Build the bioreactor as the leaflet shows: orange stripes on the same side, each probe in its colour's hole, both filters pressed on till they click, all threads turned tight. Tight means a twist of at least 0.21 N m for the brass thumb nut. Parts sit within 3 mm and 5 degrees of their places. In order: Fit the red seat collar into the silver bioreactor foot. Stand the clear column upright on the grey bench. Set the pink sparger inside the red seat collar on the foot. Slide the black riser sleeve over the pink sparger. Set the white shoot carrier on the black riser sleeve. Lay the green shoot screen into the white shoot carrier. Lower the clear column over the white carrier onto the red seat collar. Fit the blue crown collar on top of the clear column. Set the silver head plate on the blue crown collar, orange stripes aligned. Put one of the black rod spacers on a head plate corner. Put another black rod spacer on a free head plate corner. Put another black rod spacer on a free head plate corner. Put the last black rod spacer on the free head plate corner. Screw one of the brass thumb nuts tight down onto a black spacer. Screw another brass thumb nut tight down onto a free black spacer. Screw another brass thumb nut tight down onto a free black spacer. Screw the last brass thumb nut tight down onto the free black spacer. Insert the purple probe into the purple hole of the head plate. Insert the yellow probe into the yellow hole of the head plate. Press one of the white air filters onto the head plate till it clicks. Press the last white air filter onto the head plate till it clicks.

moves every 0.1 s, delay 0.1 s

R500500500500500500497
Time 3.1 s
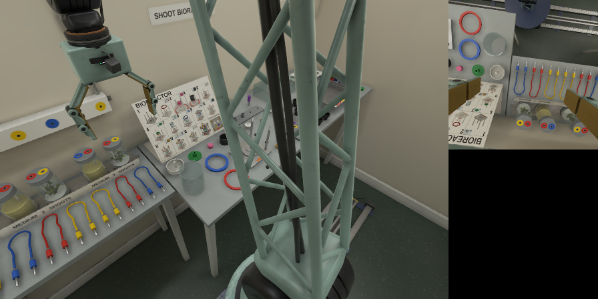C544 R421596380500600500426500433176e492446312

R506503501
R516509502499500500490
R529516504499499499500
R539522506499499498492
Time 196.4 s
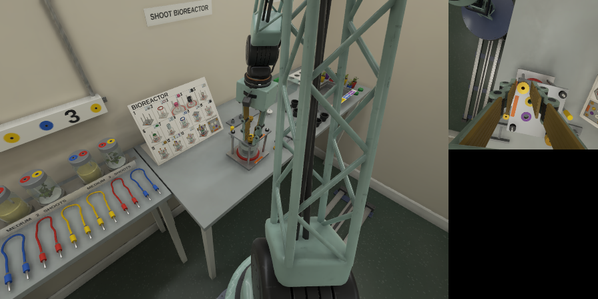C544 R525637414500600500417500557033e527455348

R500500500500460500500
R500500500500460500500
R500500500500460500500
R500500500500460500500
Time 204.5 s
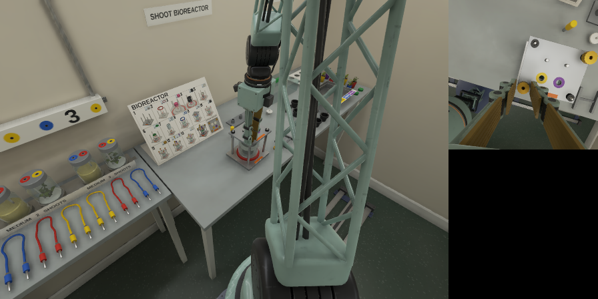C544 R525637414500600500555500584033e527455348

R500500500500460500500
R500500500500460500500
R500500500500460500500
R500500500500460500500
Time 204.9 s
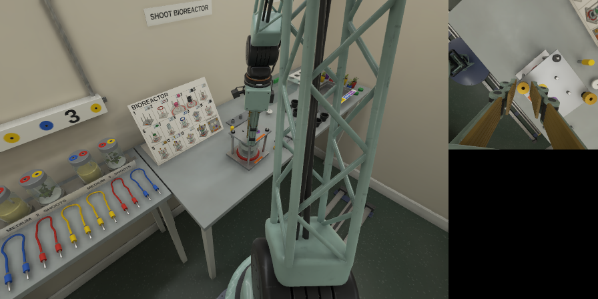C544 R525637414500600500497500600033e527455348

R500500500500460500500
R500500500500460500500
R500500500500461500500
R500500500500461500500
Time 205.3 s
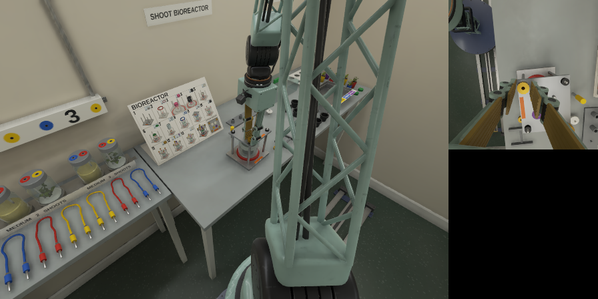C544 R525637414500600500441500581033e527455348

R500500500500460500500
R500500500500460500500
R500500500500460500500
R500500500500460500500
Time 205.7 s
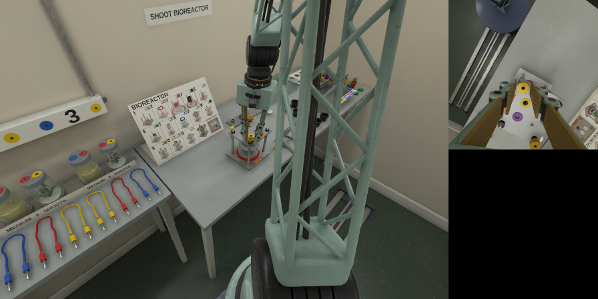C544 R525637414500600500406500533033e527455348

R500500500500460500500
R500500500500460500500
R500500500500460500500
R500500500500461500500
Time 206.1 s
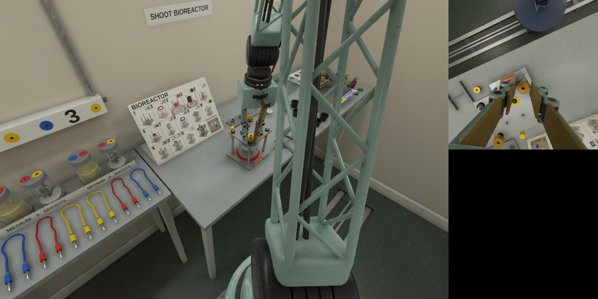C544 R525637414500600500404500473033e527455348

R500500500500461500500
R500500500500460500500
R500500500500460500500
R500500500500460500500
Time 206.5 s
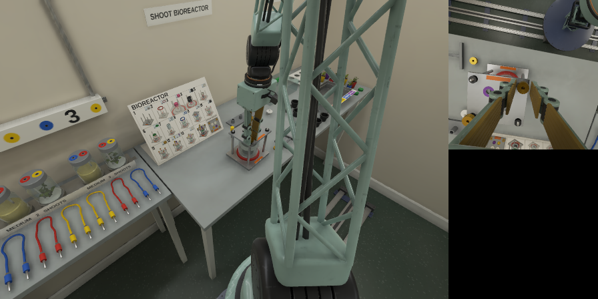C544 R525637414500600500435500424033e527455348

R500500500500460500500
R500500500500460500500
R500500500500460500500
R500500500500460500500
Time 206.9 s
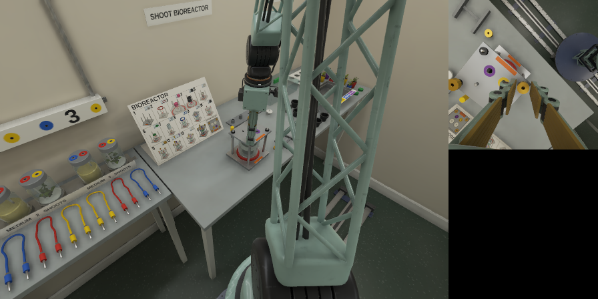C544 R525637414500600500490500400033e527455348

R500500500500460500500
R500500500501460500500
R500500500501460500500
R500500500500460500500
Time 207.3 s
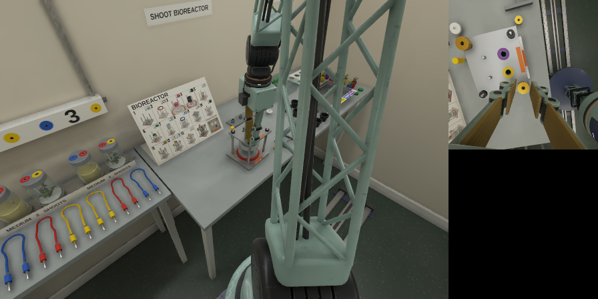C544 R525637414500600500549500413033e527455348

R500500500500466500500
R500500500500481500500
R500500500500494500500
hold
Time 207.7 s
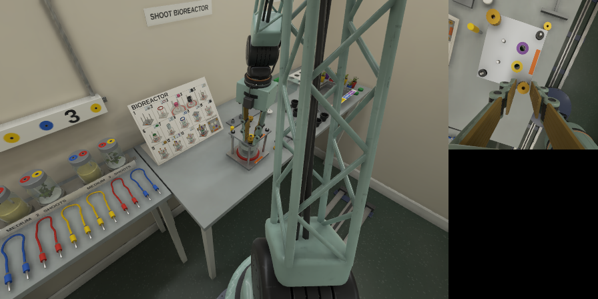C544 R525637414500600500583500444033e527455348

R500500500500500500489
hold
hold
hold
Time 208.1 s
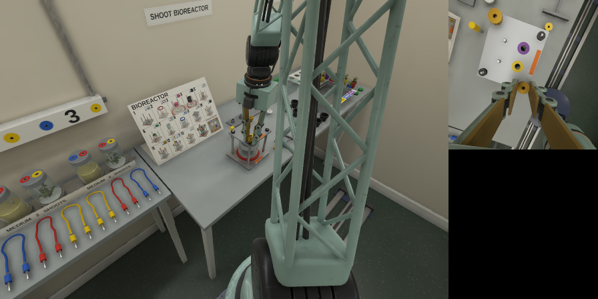C544 R525637414500600500584500445025e527455348

R500500500500506500500
R500500500500521500500
R500500500500534500500
R500500500500539500500
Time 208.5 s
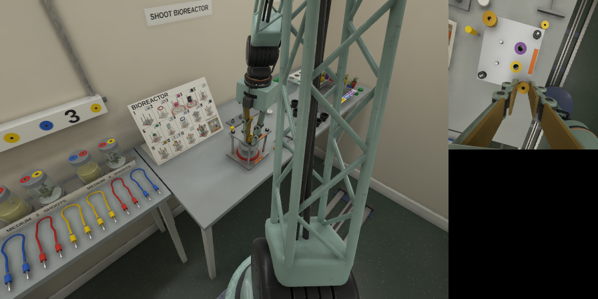C544 R525637414500600500575500434025e527455348

R500500500500540500500
R500500500500540500500
R500500500500540500500
R500500500500540500500
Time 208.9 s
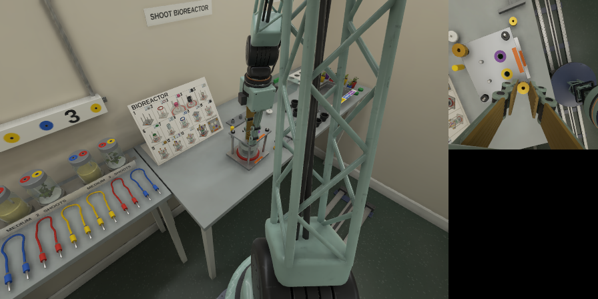C544 R525637414500600500525500403025e527455348

R500500500500540500500
R500500500500540500500
R500500500500540500500
R500500500500540500500
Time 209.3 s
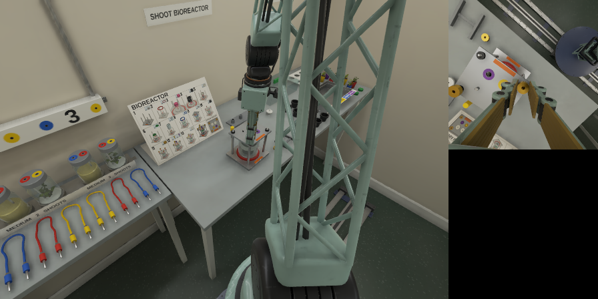C544 R525637414500600500466500406025e527455348

R500500500500540500500
R500500500500540500500
R500500500500540500500
R500500500500540500500
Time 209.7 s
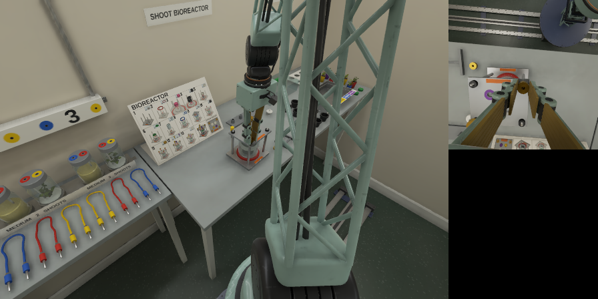C544 R525637414500600500418500442025e527455348

R500500500500540500500
R500500500500540500500
R500500500500540500500
R500500500500540500500
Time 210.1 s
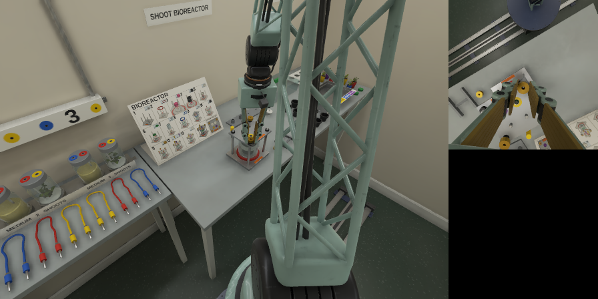C544 R525637414500600500400500499025e527455348

R500500500500540500500
R500500500500540500500
R500500500500540500500
R500500500500540500500
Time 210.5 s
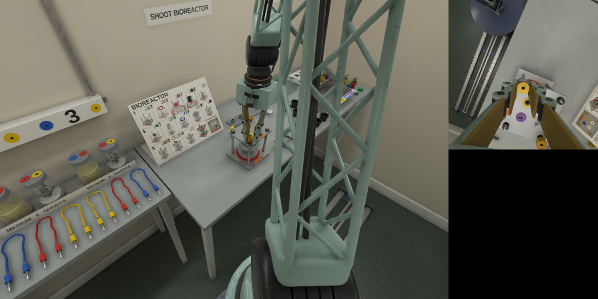C544 R525637414500600500417500556025e527455349

R500500500500540500500
R500500500500539500500
R500500500500540500500
R500500500500540500500
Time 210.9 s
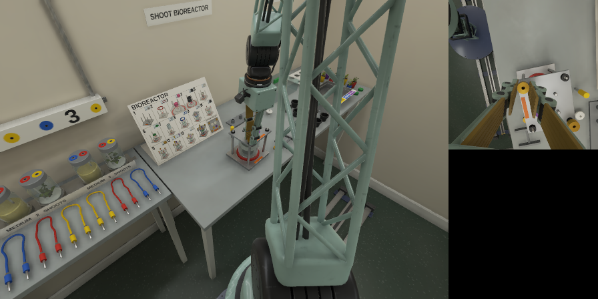C544 R525637414500600500463500593025e527455349

R499500500500540500500
R499500500500540500500
R500500500500540500500
R500500500500540500500
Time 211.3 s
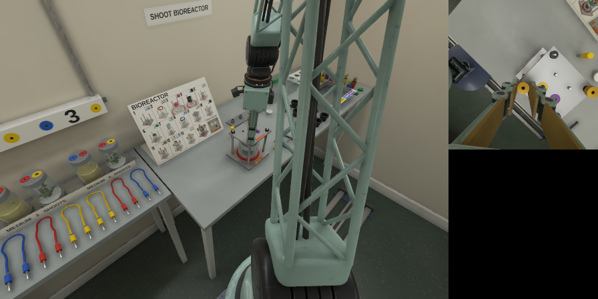C544 R525637414500600500522500597025e527455349

R500500500500540500500
R500500500500540500500
R500500500500540500500
R500500500500540500500
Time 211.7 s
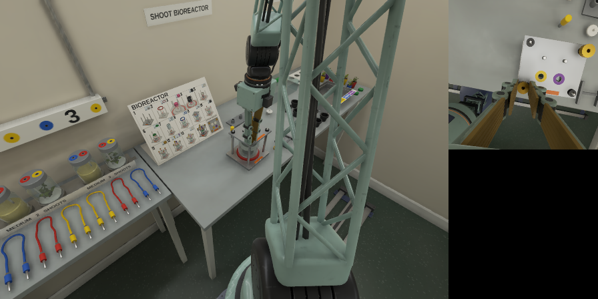C544 R525637414500600500574500567025e527455349

R500500500500539500500
R500500500500526500500
R500500500500510500500
hold
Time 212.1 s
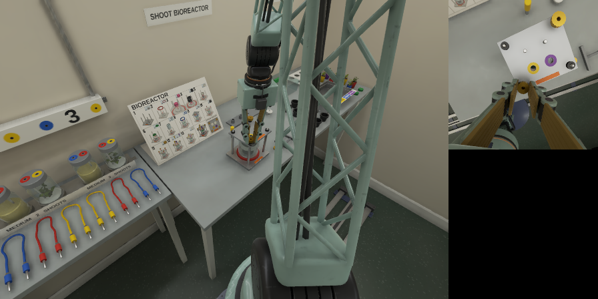C544 R525637414500600500598500521025e527455349

hold
R500500500500500500510
R500500500500500500508
hold
hold
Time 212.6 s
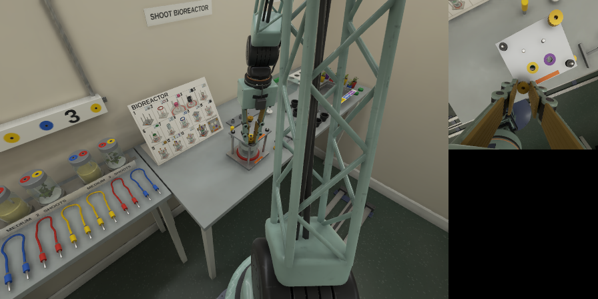C544 R525637414500600500598500520033e527455349

R500500500500494500500
R500500500500478500500
R500500500500465500500
R500500500500460500500
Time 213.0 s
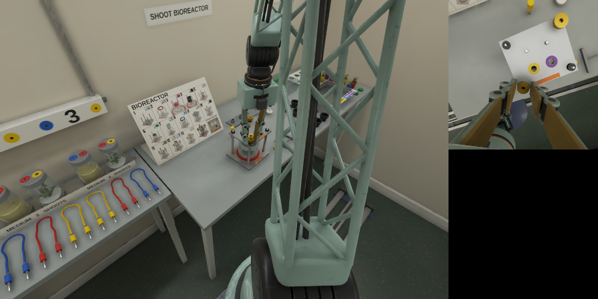C544 R525637414500600500594500534033e527455349

R500500500500460500500
R500500500500460500500
R500500500500460500500
R500500500500460500500
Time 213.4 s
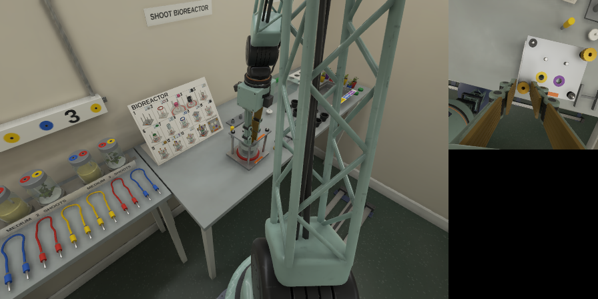C544 R525637414500600500558500581033e527455349

R500500500500460500500
R500500500500460500500
R500500500500460500500
R500500500500461500500
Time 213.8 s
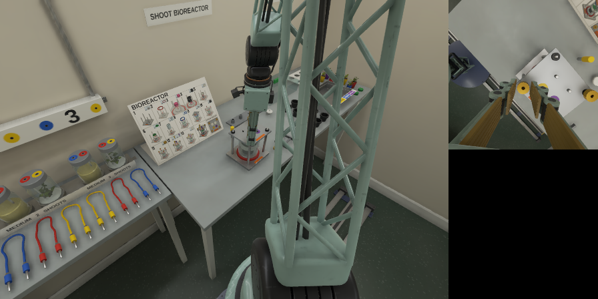C544 R525637414500600500502500600033e527455348

R500500500500461500500
R500500500500460500500
R500500500500460500500
R500500500500460500500
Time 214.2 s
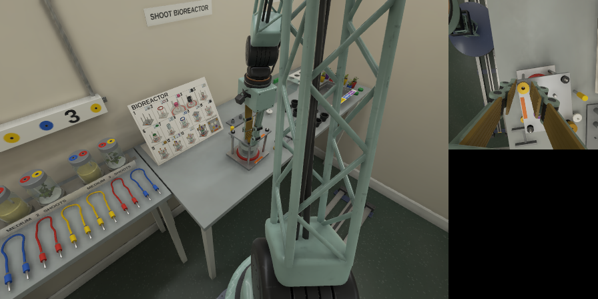C544 R525637414500600500445500584033e527455348

R500500500500460500500
R500500500500460500500
R500500500500460500500
R500500500500460500500
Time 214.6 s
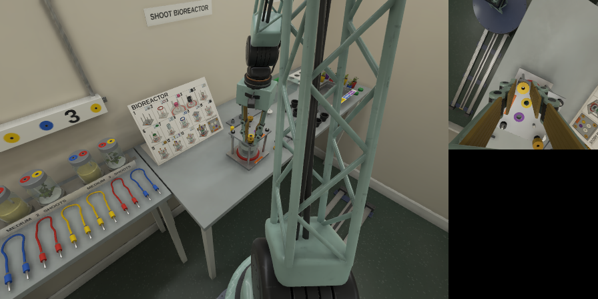C544 R525637414500600500407500537033e527455348

R500500500500461500500
R500500500500461500500
R500500500500460500500
R500500500500460500500
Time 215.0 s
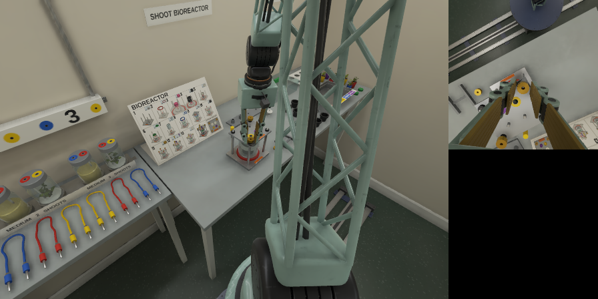C544 R525637414500600500402500479033e527455348

R500500500500460499500
R500500500500460499500
R500500500500466500500
R500500500500482500500
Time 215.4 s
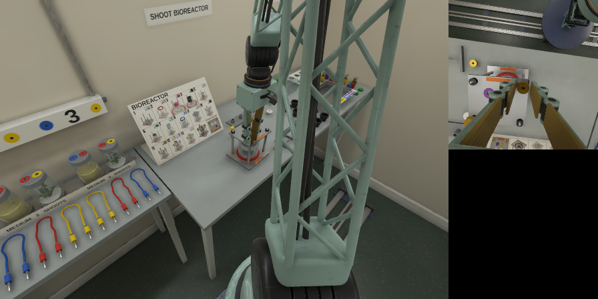C544 R525637414500600500432500427034e527455348

hold
R500500500500500500500
R501500500500500500488
hold
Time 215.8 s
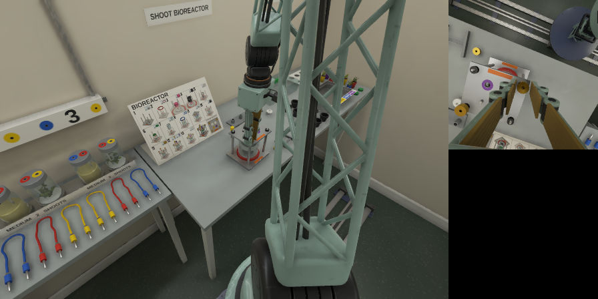C544 R525637414500600500445500417034e527455348

hold
hold
hold
hold
R500500500500507500496
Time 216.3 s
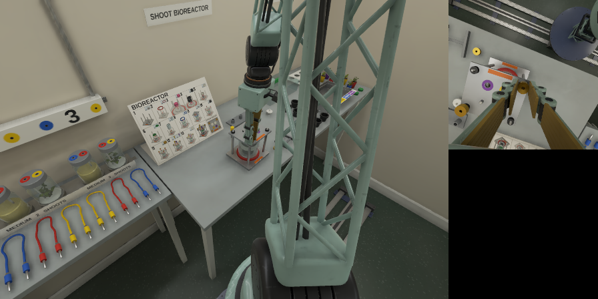C544 R525637414500600500445500417025e527455348

R500500500500523500500
R500500500500536500500
R500500500500540500500
R500500500500541500500
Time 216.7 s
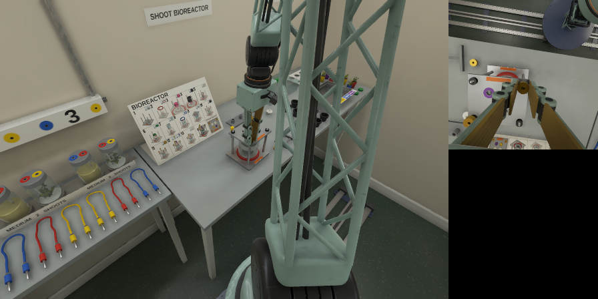C544 R525637414500600500422500437025e527455348

R500500500500541500500
R500500500500541500500
R500500500500541500500
R500500500500541500500
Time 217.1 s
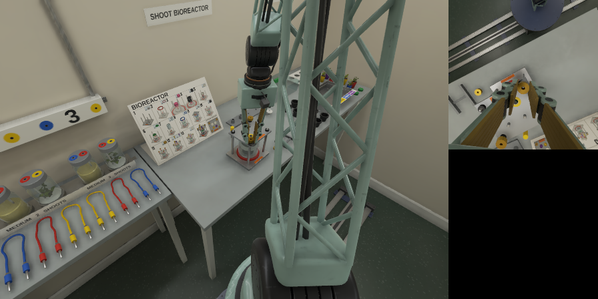C544 R525637414500600500400500493025e527455348

R500500500500541500500
R500500500500541500500
R500500500500541500500
R500500500500541500500
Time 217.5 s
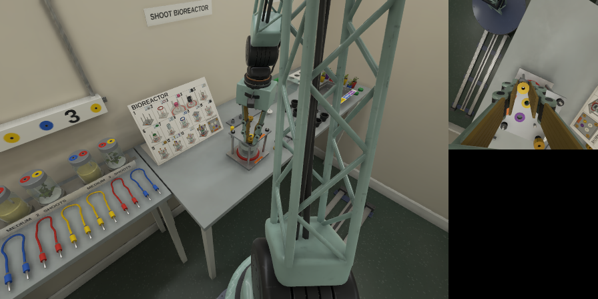C544 R525637414500600500415500553025e527455349

R500500500500541500500
R500500500500541500500
R500500500500541500500
R500500500500541500500
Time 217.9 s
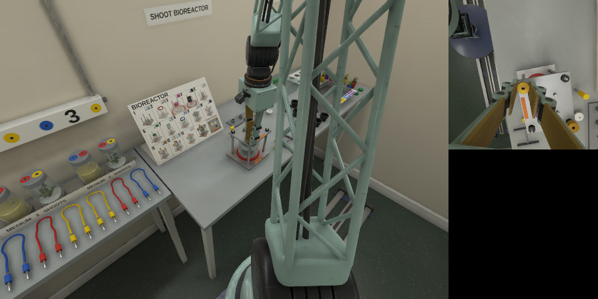C544 R525637414500600500461500592025e527455349

R500500500500540500500
R500500500500541500500
R500500500500541500500
R500500500500541500500
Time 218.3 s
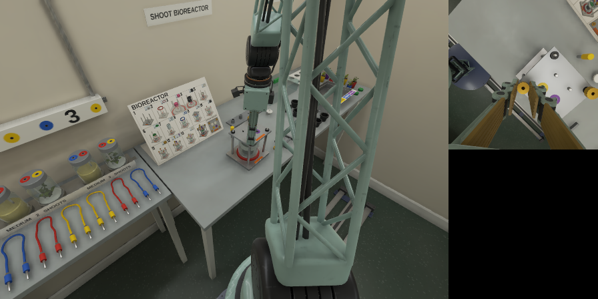C544 R525637414500600500521500598025e527455349

R499500500500531500504
R500500500500515500504
hold
hold
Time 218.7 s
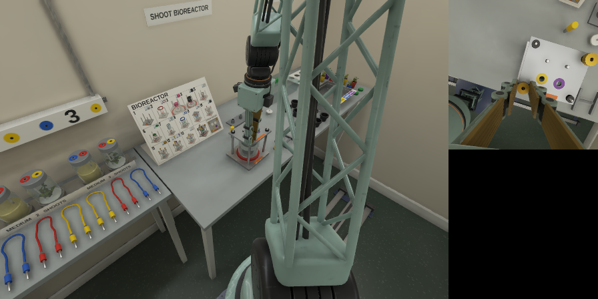C544 R525637414500600500560500580027e527455349

hold
hold
R500500500500501500513
hold
